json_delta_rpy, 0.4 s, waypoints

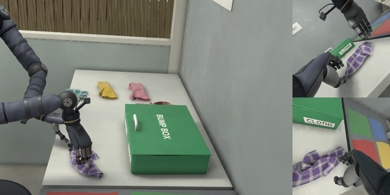R 570 -364 75, -28 18 -94, 80 -49 -33, 52, tips 15 13 124, 21 80 126, 4 81 126, -13 81 121, -27 82 109. L 512 -200 46, 52 -11 -85, -83 18 -53, 31, tips 15 -24 124, 21 -70 126, 4 -70 126, -13 -70 121, -27 -72 109. Base. Camera 773 -1542 832, 3 92 -39, 100 0 8

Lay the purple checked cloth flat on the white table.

{"right": {"position": {"x": -1.8, "y": 5.4, "z": -11.8}, "rotation": {"roll": 1.1, "pitch": 2.5, "yaw": -3.5}, "thumb": {"thumb_x": 0.1, "thumb_y": 0.2, "thumb_z": 0.0}, "index": {"index_x": 0.0, "index_y": 0.2, "index_z": 0.0}, "middle": {"middle_x": 0.0, "middle_y": 0.1, "middle_z": 0.0}, "ring": {"ring_x": 0.0, "ring_y": 0.4, "ring_z": 0.0}, "little": {"little_x": 0.0, "little_y": 0.2, "little_z": 0.0}}, "left": {"position": {"x": 2.6, "y": -1.6, "z": -12.7}, "rotation": {"roll": -1.1, "pitch": -4.6, "yaw": 2.8}, "thumb": {"thumb_x": 0.1, "thumb_y": 0.5, "thumb_z": 0.0}, "little": {"little_x": -0.1, "little_y": -0.1, "little_z": 0.0}}}
